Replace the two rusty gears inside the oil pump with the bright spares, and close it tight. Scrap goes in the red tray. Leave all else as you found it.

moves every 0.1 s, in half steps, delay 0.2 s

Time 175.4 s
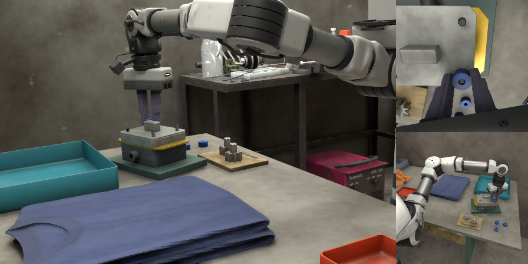C513 R471560547500600499411500545023e526502476

R499500502502436501500
R499500502502476501500
hold
R500500500500500500500
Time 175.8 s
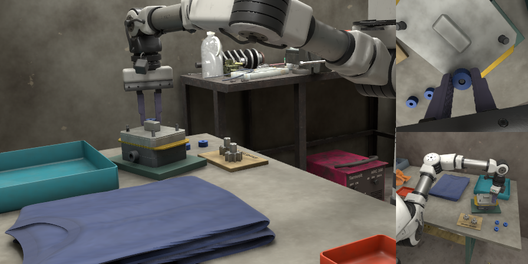C513 R471560547500600500402500478031e528498477

hold
hold
R500500500500546500500
R501500498500592500500
R501500498500610500500
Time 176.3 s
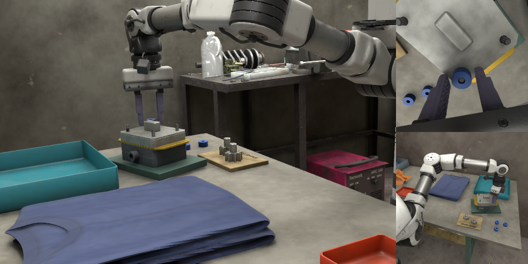C513 R471560547500600500403500476034e528498477

R500500500499610502500
R500500500499610502500
R500500500499610502500
R500500500499610502500e493528496
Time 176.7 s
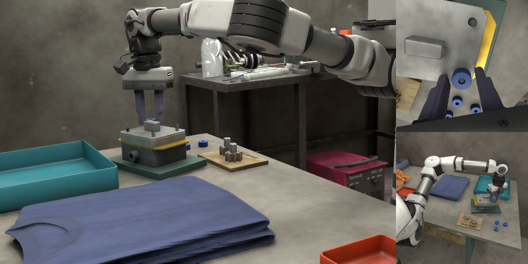C513 R471559547500600500412500548034e526503476

R500500500500612500500
R500500500498612499500
R500500500499610502500
R500500500499610502500
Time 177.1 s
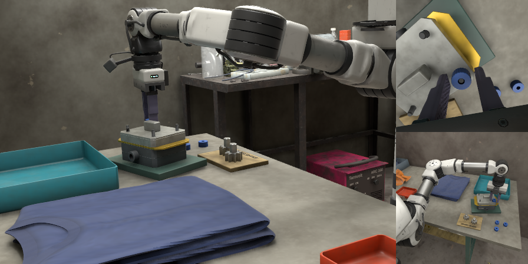C513 R471559547500600500476500597034e525508475

R498500499500610500500
R500500500500612500500
R500502500499612502500
R500500500499610502500
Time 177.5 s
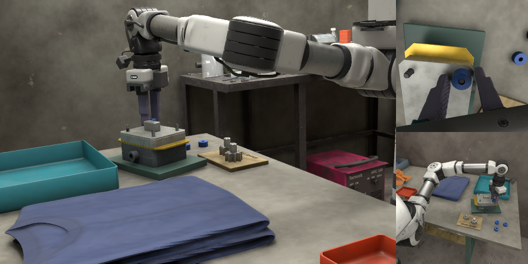C513 R471559547500600500554500584034e524512475

R500500500500610500500e494520501
R500500500500610500500
R500500500497610501500e503492499
R500500500499612502500
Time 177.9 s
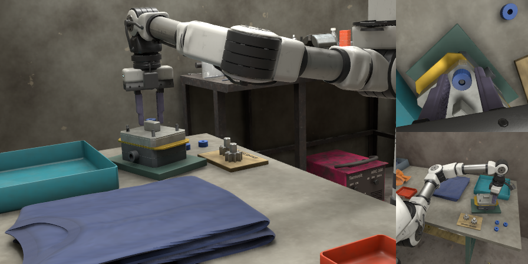C513 R471559547500600500599500517034e523516475

R500500500500612500500
R498502499500610500500
R500500500499602502500
R502498501499566502500
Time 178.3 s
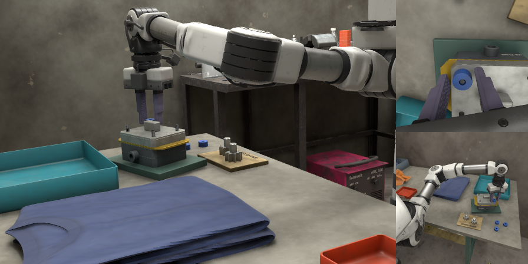C513 R471559547500600500579500439034e523517475

R500500500
hold
R500500500500500500466
hold
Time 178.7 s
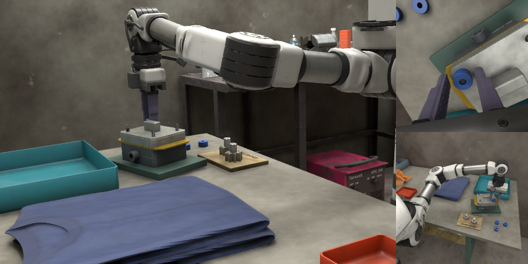C513 R471559547500600500540500409034e522519475

hold
hold
hold
hold
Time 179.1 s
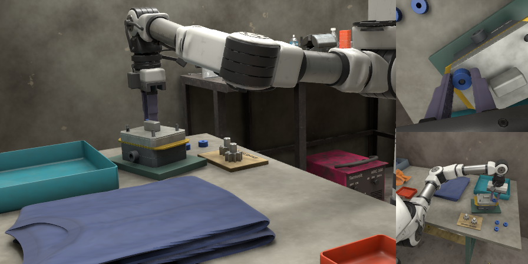C513 R471559547500600500540500408024e522519475

R500500500500492500500
R499500502500454500500
R499500502501412498500
R499500502501392498500
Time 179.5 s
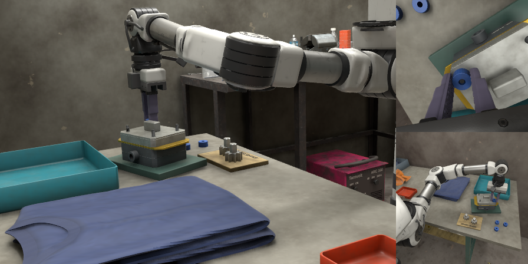C513 R471559547500600500546500411023e522518475

R499500502501390498500
R499500502500390500500
R499500502500388500500
R499500502503388499500
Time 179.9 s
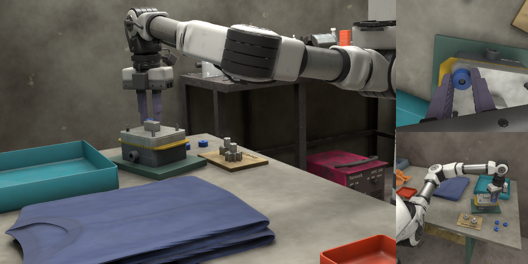C513 R471559547500600500595500469023e523515475

R500500500503390499500
R499500502500390500500
R499500502500390500500
R499500502503388499500
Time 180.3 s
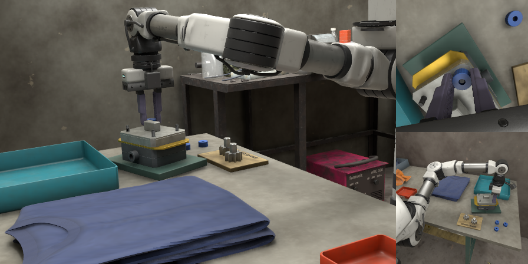C513 R471559547500600500587500549023e524511475

R499500502503388499500
R501500503500390500500
R501500503500390500500
R501500503503390499500
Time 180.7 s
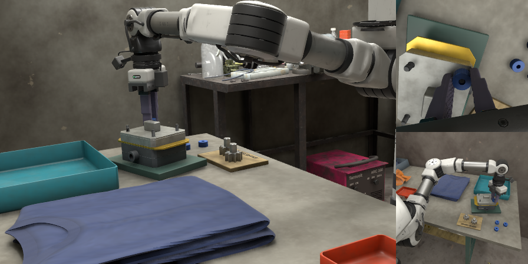C513 R471559547500600500523500597023e526506475

R501500503503388499500e498504499
R501500503503388499500
R501500503503390499500e500500500
R501500503502390501500e498510496
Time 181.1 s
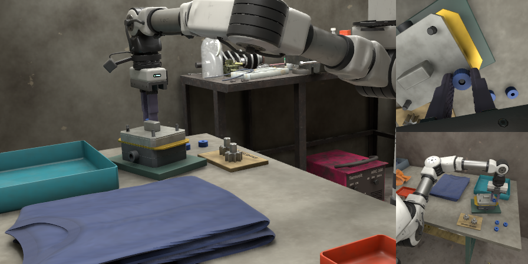C513 R471559547500600499444501583023e526502476

R501500503502390501500
R501500503503390499500
R501500503502396501511
R501500503502434501500
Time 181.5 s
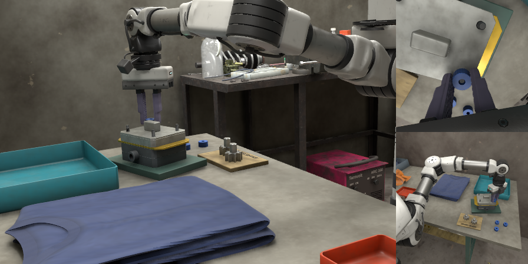C513 R471559547500600499401501516023e526502476

R501500503502476501500
R499500502
hold
hold
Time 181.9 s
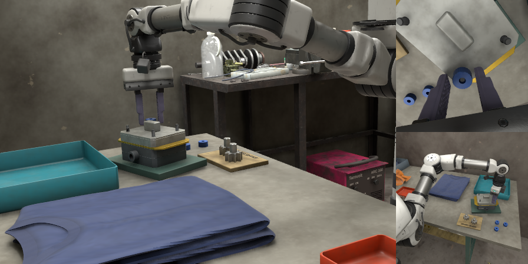C513 R471559547500600500403500476034e527498477

hold
R500500500500546500500
R500500500500592500500e493530493
R500502500500610500500
R501500498499610502500
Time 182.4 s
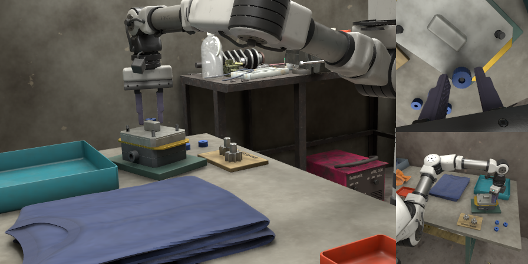C513 R471559547500600500400500499034e527499477

R500500500499610502500
R500500500499610502500
R500500500500610500500
R500500500500610500500
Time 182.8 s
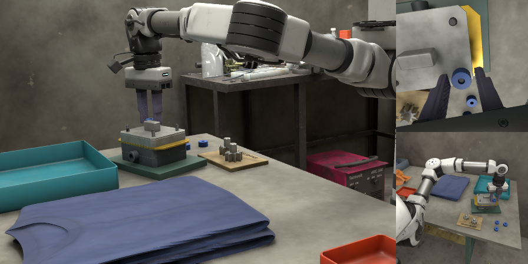C513 R471559547500600500431500572034e526506475

R500500500499612502500
R500500500499612502500
R500502500497610501500e494524498
R500500500498610499500
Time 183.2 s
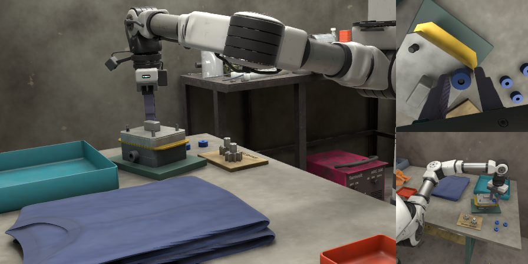C513 R471559547500600500506500600034e524510475

R500500500500612500500
R498500499500612500500
R500500500499610502500
R500500500499610502500
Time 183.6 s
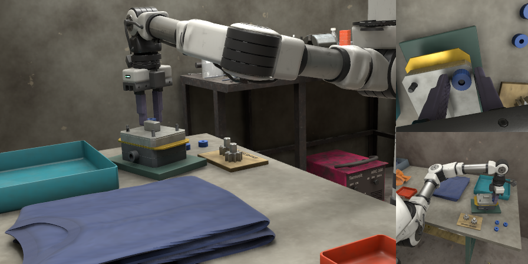C513 R471559547500600500578500563034e523515475

R501500498500610500500e503492499
R500500500500610500500
R500500500499610502500
R500500500499612502500
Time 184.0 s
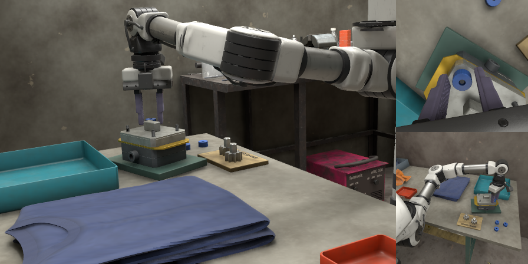C513 R471559547500600500599500486034e523516475

R500500500498612499500e496506502
R500500500498604499500e501484503
R500502500500564500500
R500500500500524500500
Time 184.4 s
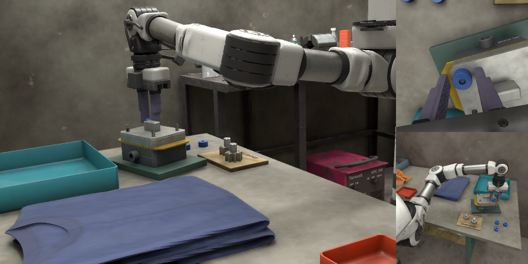C513 R471559547500600500557500418034e522517475

R500500500500504500500
R500500500500500500466
hold
hold
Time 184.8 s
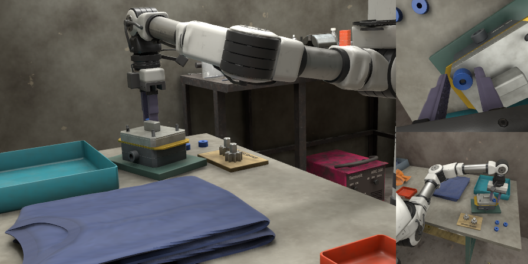C513 R471559547500600500540500408034e523516475

hold
hold
hold
R499500502500492500500
R499500502500454500500
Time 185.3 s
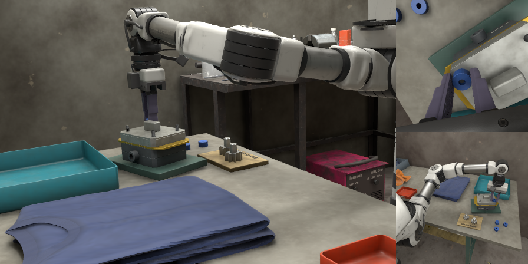C513 R471559547500600500540500408024e523516475

R499498502500412500500
R499498502500392500500
R499498502502390501500
R499498502502388501500e510470499
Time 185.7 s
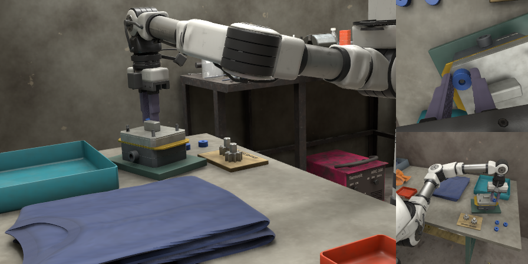C513 R471559547500600500568500426024e523514475

R499498502500388500500
R499498502500390500500
R499498502502390501500
R499498502502388501500
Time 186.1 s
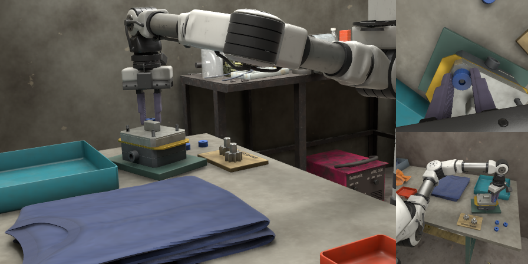C513 R471559547500600499600500500024e525508475

R499496502503388499500
R501496503503390499500
R501496503502390501500e501498498
R501496503502390501500
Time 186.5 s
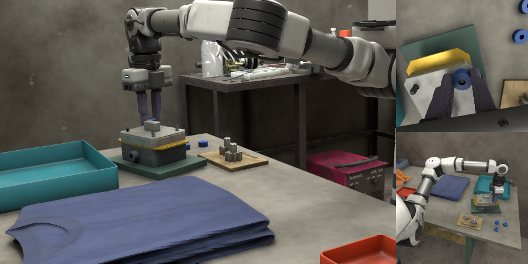C513 R471559547500600500568500573024e526503476

R501496503503390499500e500500500
R501496503503388499500e498508499
R501496503502388501500
R501496503502390501500e502492501
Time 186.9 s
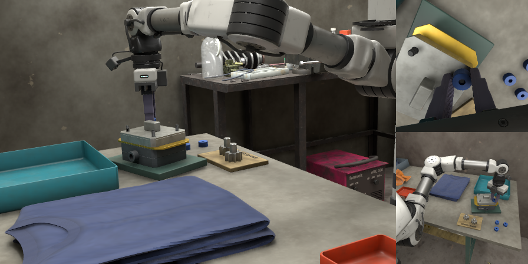C513 R471559547500600500493501600024e527502476

R501494503503390499500e497508498
R501494503503390499500
R501494503502388501500e503492502
R501494503502388501500e497506501
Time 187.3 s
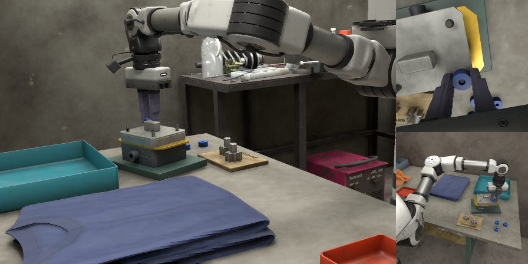C513 R471559547500600499422501562023e526502476

R501494503502398501500
R501494503502436501500
R499498502500476500500
hold
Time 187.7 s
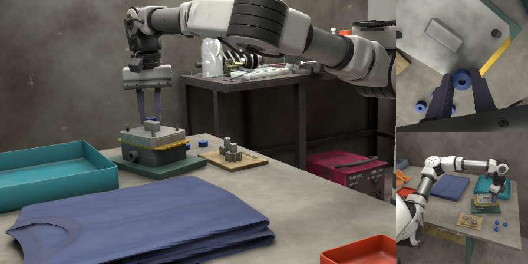C513 R471558547500600500401500487023e527502476

hold
R499492502
R501482503
R499474502
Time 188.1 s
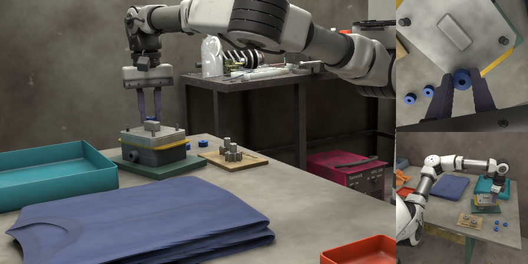C513 R471558547500600499403500476023e527501476

R502470504500506500500
R515466521500526500500
R529462544500548500500
R544474566500564500500
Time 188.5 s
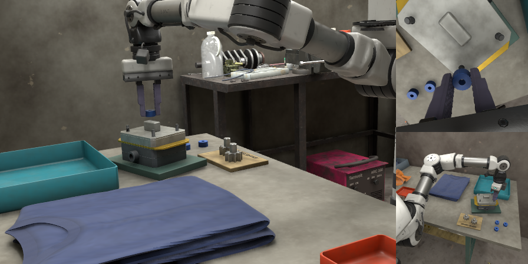C513 R471553547500600500403500477023e527499477

R551488580500570500500e477510533
R554498584500572500500
R554502584500572500500
R554508584500572500500
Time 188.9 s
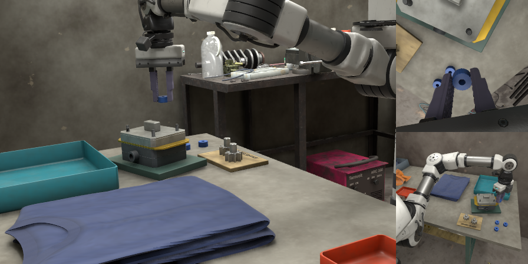C513 R479548560500600500402500520023e525498482

R551520580500572500500
R541546566500572500500
R529572547500572500500
R514590526500572500500
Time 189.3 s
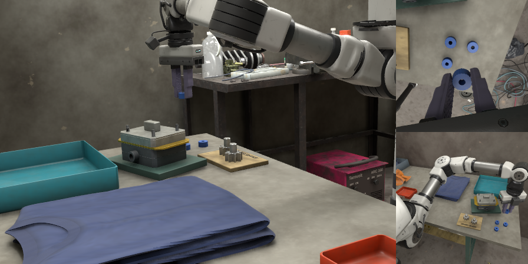C513 R491550578500600500427500568023e519501492

R505594510500570500500e481566500
R502586501500562500500
R500574500500552500500
R500556500502530501500
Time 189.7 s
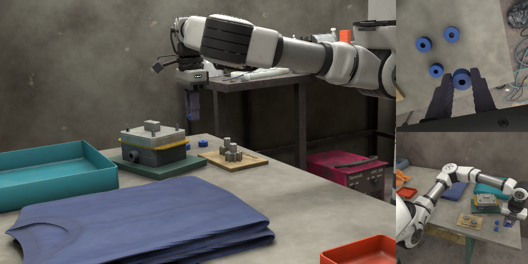C513 R495568585500600500472500596023e514512496

R500538500500510500512
R500518500
R500506500
hold
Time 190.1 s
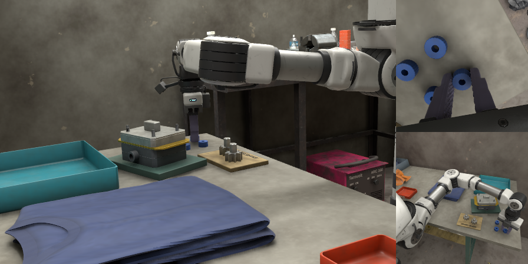C513 R495580585500600500497500600023e512520496

hold
hold
R500484500
R500464500500502500500
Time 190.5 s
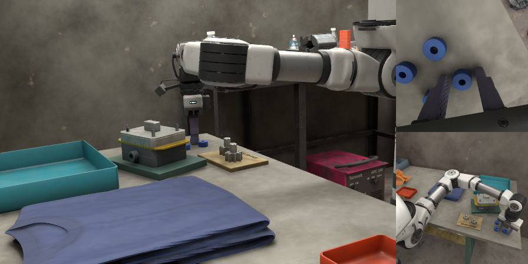C513 R495581585500600500496500600035e512520496

R500434500500514500500
R499412497500526500500
R495400485500532500500
R488404471500534500500
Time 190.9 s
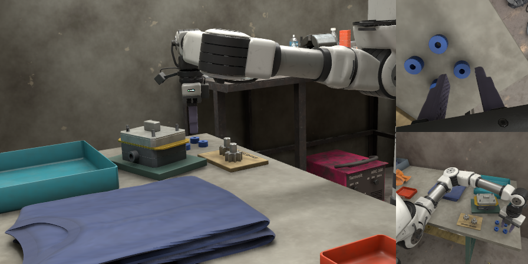C513 R495571585500600500503500600035e513517496

R477426443500534500500e518486460
R464454418500534500500
R458480402500534500500
R457494399500534500500e534498432
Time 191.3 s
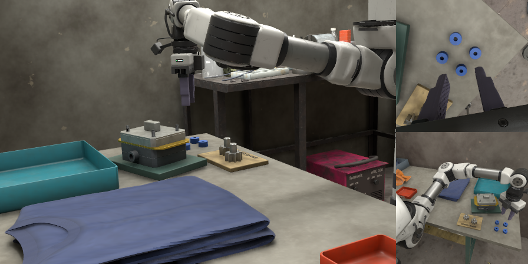C513 R491553576500600500528500596035e516510492

R458500398497536501500e539488435
R458500398497536501500e537496441
R457500399500534500500
R458502405500532500500e534498453
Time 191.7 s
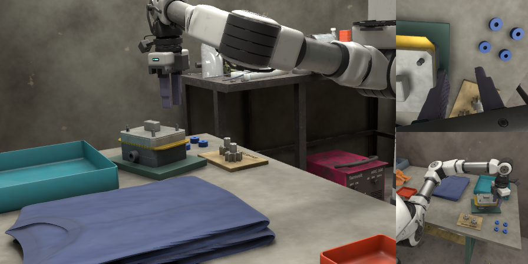C513 R482551554500600500552500585035e523510477

R466502419499528502500e531482465
R475500439499522502500e522488476
R487500468
R495500490
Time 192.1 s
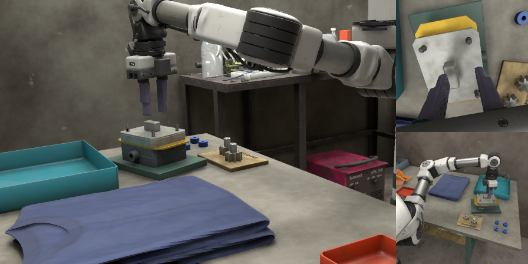C513 R474551535500600500570500572035e530509467

hold
hold
R502512501
R502526501
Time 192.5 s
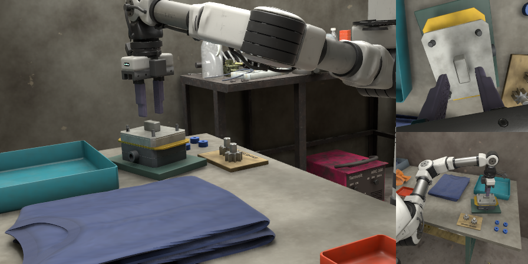C513 R473551533500600500572500570035e532509465

R500538500
R497542501
R500530500
R502510501500502500500
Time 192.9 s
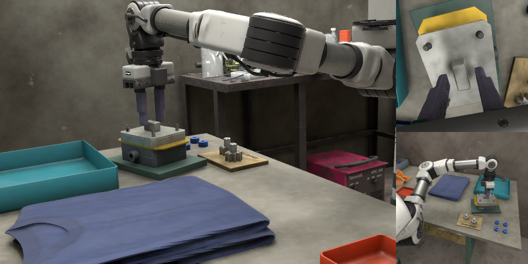C513 R473557533500600500572500570035e531511465

R500500500
R500498500500500500464
R500500500
hold
hold
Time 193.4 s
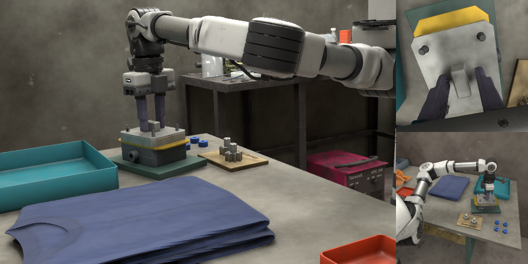C513 R473560533500600500572500569035e531513464

hold
hold
R500500500
hold
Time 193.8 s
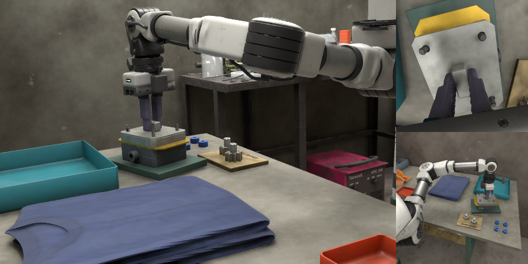C513 R473560533500600500572500570018e531513464

R500498500
R500492500
R500482500
R500468500
R502458501
R500450500
R500454500
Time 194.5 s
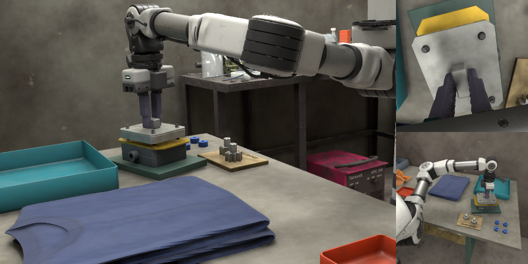C513 R473557533500600500572500569018e531511465

R502470501
hold
hold
R500496500
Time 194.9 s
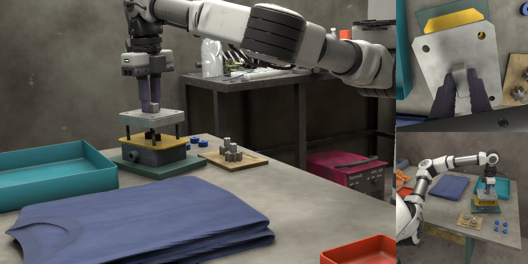C513 R473549533500600500572500569018e532507466

R502494497
R517490485
R536488469500502500500
R558490449500504500500
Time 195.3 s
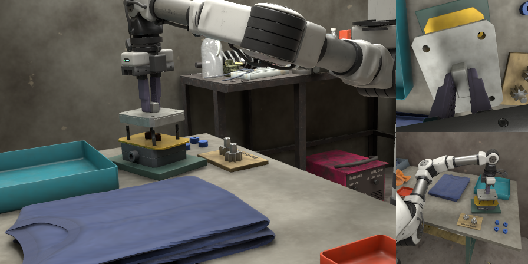C513 R473549532500600500572500569018e532507466

R572492439
R578494433500502500500
R579496432500504500500
R579496432e596488445
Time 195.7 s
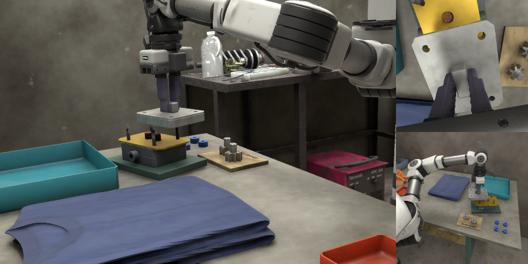C513 R486548521500600500573500568018e542507456

R579496432498504499500e601482453
R581496433498504499500e599500456
R579498432501504498500e599516459
R576510432501504498500e609506467
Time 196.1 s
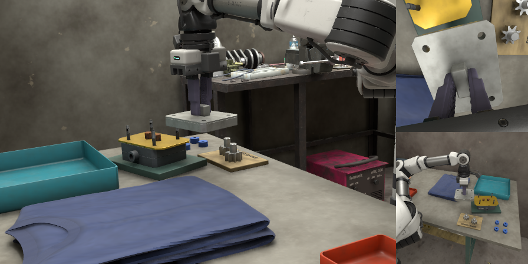C513 R503548506499600500575501566018e562507443

R570528438e610500475
R555556454498504499500e583518481
R533578471e548542483
R514586485500504500500e521546490
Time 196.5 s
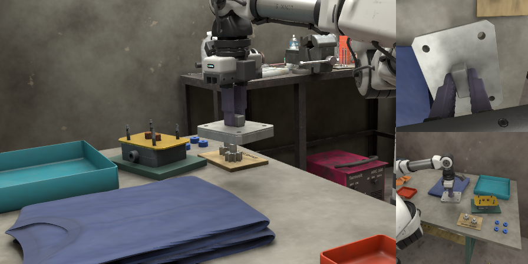C513 R518553493500600500577500564018e584509436

R505580496
R502564501
R502550501500500500516
R500526500
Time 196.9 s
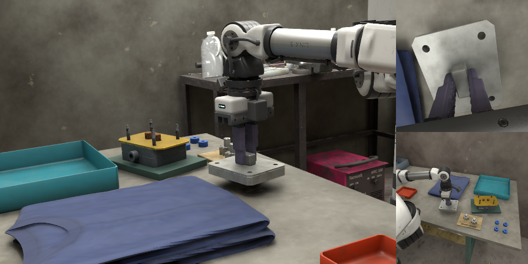C513 R521571490500600500579500562018e591518433

hold
hold
hold
hold
